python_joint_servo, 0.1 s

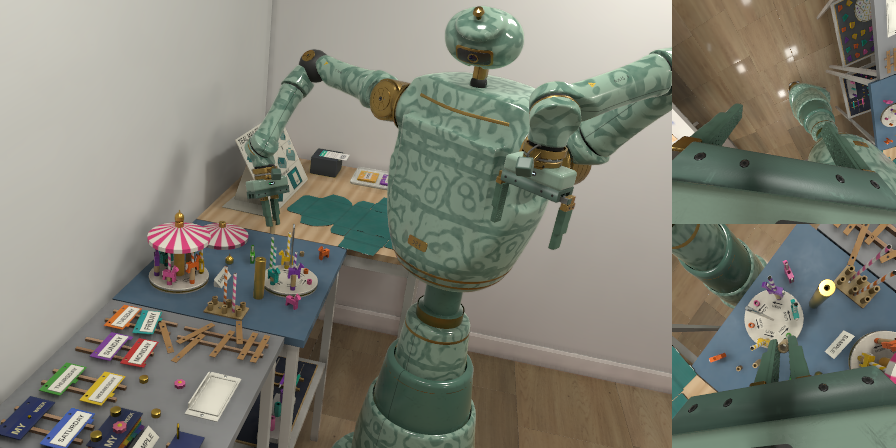R joints 14 98 -55 112 123 -50 105, 256 -426 177, 1 37 -93, 100 -2 0, 14. L joints 9 140 0 125 161 -83 47, 300 350 502, 0 0 -100, 0 -100 0, 110. Torso joints 467. Base. Camera 1250 880 948, -62 -66 -42, -76 65 11
right.servo_j([0.247, 1.702, -0.953, 1.955, 2.146, -0.872, 1.824])
right.gripper.move(0.014)
left.servo_j([0.158, 2.444, 0.004, 2.184, 2.812, -1.449, 0.825])
left.gripper.move(0.110)
torso.move(0.467)
base.move(0.000, 0.000, 0.000)

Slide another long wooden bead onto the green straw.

right.servo_j([0.241, 1.686, -0.953, 1.955, 2.121, -0.864, 1.839])
right.gripper.move(0.010)
